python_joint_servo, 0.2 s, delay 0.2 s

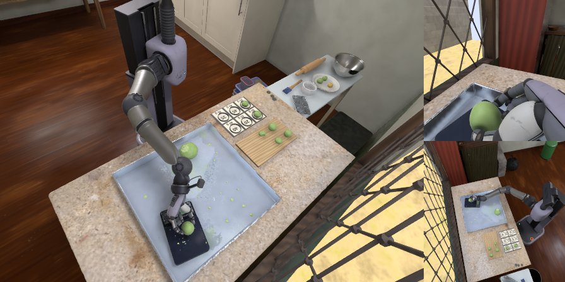R joints 118 63 43 59 54 48 -41, 598 -615 102, 73 -19 -66, -25 -97 0, 20, tips 13 15 104, 13 61 105, 5 36 59, -8 34 53. Torso joints 597. Base. Camera 701 -772 863, -24 54 -81, 85 52 10
arm.servo_j([2.052, 1.103, 0.758, 1.023, 0.945, 0.839, -0.723])
arm.gripper.move(0.020)
arm.move_thumb(0.013, 0.015, 0.104)
arm.move_index(0.013, 0.061, 0.105)
arm.move_middle(0.005, 0.036, 0.059)
arm.move_ring(-0.008, 0.034, 0.053)
torso.move(0.597)
base.move(0.000, 0.000, 0.000)

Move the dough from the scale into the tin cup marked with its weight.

arm.servo_j([2.215, 1.307, 0.785, 1.522, 0.719, 1.032, -0.663])
arm.gripper.move(0.016)
arm.move_thumb(0.013, 0.018, 0.104)
arm.move_index(0.013, 0.059, 0.104)
arm.move_middle(0.005, 0.036, 0.060)
